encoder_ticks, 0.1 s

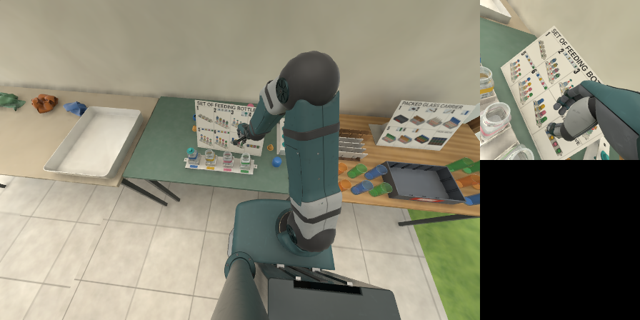R joints -23 33 127 -18 4, 505 211 195, 1 5 -100, 94 35 2, 27, tips 15 26 124, 24 68 125, 7 68 125. Torso joints 791. Base. Camera 4 179 903, 46 4 -88, 9 -100 0
1783,2421,3493,1840,2089,27,15,26,124,24,68,125,7,68,125,791,0,0,2048

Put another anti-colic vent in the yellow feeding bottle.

1869,2418,3475,1864,2074,27,15,26,124,24,68,125,7,68,125,791,0,0,2048
